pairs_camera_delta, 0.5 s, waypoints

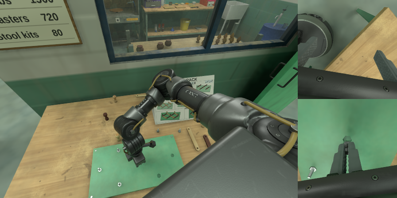R -63 318 668, 0 69 72, 51 62 -59, 6. L -530 473 384, 0 69 72, -63 -56 54, 110. Base. Camera 767, 0 -69 -72

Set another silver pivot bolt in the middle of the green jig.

R: position x=+0 y=+17 z=+18 rotation rx=+0.0 ry=-0.5 rz=-0.6 grip=-5 | L: position x=+0 y=+0 z=+0 rotation rx=+0.0 ry=+0.5 rz=+0.2 | base forward=+0 left=+0 turn_left=+0.1
